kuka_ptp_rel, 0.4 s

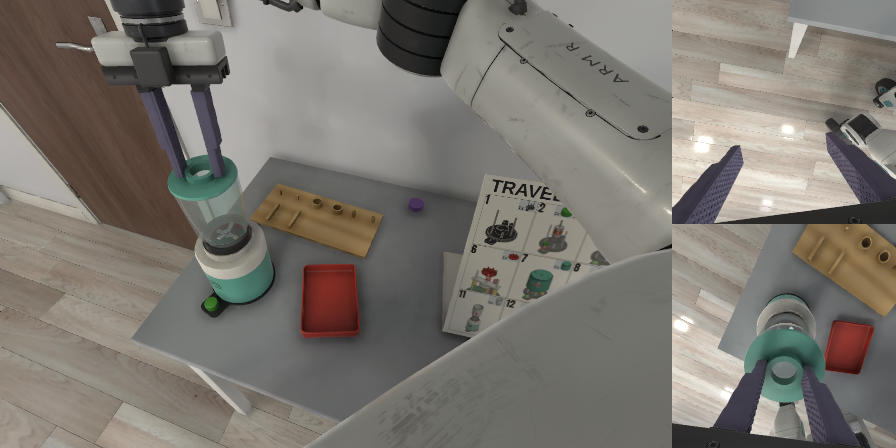R joints 102 6 -94 47 -70 100 71, 553 -51 1062, -14 8 -99, -48 -88 0, 42. L joints 55 68 -48 122 -96 104 18, 371 319 965, 0 0 -100, -50 -86 0, 100. Torso joints 392. Base. Head -30 49. Camera 138 -39 1358, 57 -33 -75, -50 -87 0

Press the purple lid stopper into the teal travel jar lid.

R: PTP_REL {A1 -0.03, A2 -0.22, A3 -0.03, A4 -0.35, A5 -0.01, A6 0.03, A7 -0.12}
R: GRIP(57.4)
L: PTP_REL {A1 -0.02, A2 0.01, A3 0.00, A4 -0.06, A5 0.00, A6 -0.02, A7 -0.07}
